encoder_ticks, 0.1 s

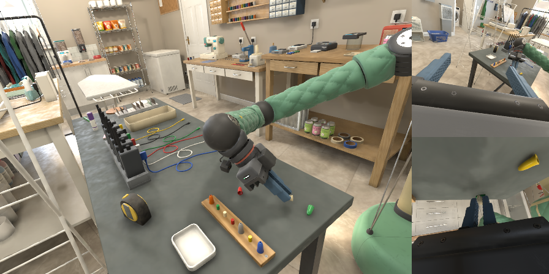R joints 52 50 -39 93 -69 101 -73, 761 -313 43, -28 63 -72, -91 -41 0, 11. L joints 41 36 -21 116 -103 47 -11, 806 136 243, 56 -83 -7, -83 -56 0, 110. Torso joints 499. Camera 1126 -120 413, -56 -70 -46, -74 67 -12
2642,2614,1603,3108,1260,3198,1215,11,2520,2463,1809,3369,880,2588,1918,110,499

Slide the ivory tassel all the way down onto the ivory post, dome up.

2645,2615,1601,3111,1251,3197,1214,8,2520,2463,1809,3369,880,2588,1918,110,499
